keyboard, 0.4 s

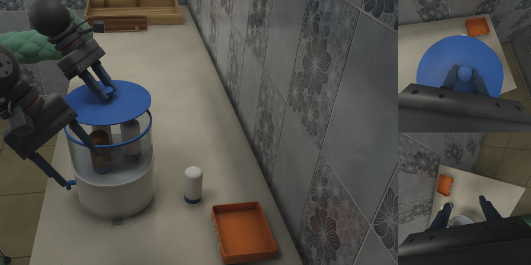R -201 447 515, 53 85 -4, -68 39 -62, 66. L -208 465 806, 56 81 -18, -30 0 -95, 33. Base. Camera 769, 2 58 81, 100 -3 0

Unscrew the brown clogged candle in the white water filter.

R> a5 f10 w57 i5 e8 j8 L> a15 r2 w92 q7 x32 B 0 0 -0.1
